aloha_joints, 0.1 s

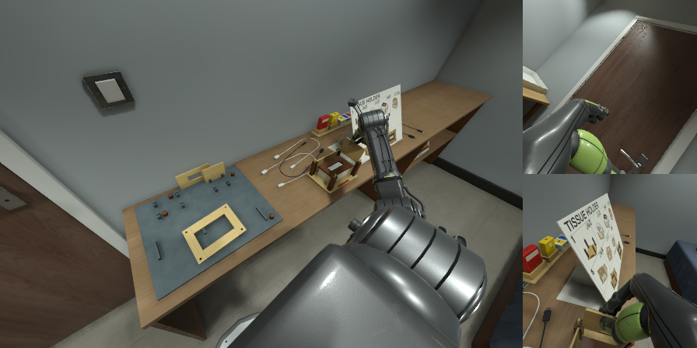R joints 0 50 43 80 13 -78 70, 329 -776 163, 41 -10 -91, -23 -97 0, 0, tips 15 37 124, 24 50 126, 6 53 124, -11 43 56, -22 42 51. L joints -48 11 74 143 108 -25 32, 254 436 388, 90 -44 0, -42 -85 -33, 96, tips 15 12 123, 21 -106 124, 4 -106 125, -13 -107 122, -28 -104 102. Torso joints 421. Base. Head -40 45. Camera 81 -54 633, 54 -45 -71, -64 -77 0
[-0.830, 0.195, 1.295, 2.492, 1.881, -0.435, 0.554, 1.00, 0.015, 0.012, 0.123, 0.021, -0.106, 0.124, 0.004, -0.106, 0.125, -0.013, -0.107, 0.122, -0.028, -0.104, 0.102, 0.007, 0.879, 0.759, 1.396, 0.230, -1.363, 1.223, 0.00, 0.015, 0.037, 0.124, 0.024, 0.050, 0.126, 0.006, 0.053, 0.124, -0.011, 0.043, 0.056, -0.022, 0.042, 0.051, 0.421, 0.000, 0.000, 0.000, -0.699, 0.792]

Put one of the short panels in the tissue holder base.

[-0.830, 0.195, 1.295, 2.492, 1.882, -0.435, 0.554, 1.00, 0.015, 0.012, 0.123, 0.021, -0.106, 0.124, 0.004, -0.106, 0.125, -0.013, -0.107, 0.122, -0.028, -0.104, 0.102, 0.010, 0.876, 0.755, 1.391, 0.227, -1.357, 1.224, 0.00, 0.018, 0.052, 0.119, 0.023, 0.047, 0.124, 0.006, 0.047, 0.121, -0.011, 0.043, 0.055, -0.022, 0.042, 0.051, 0.421, 0.000, 0.000, 0.000, -0.697, 0.792]
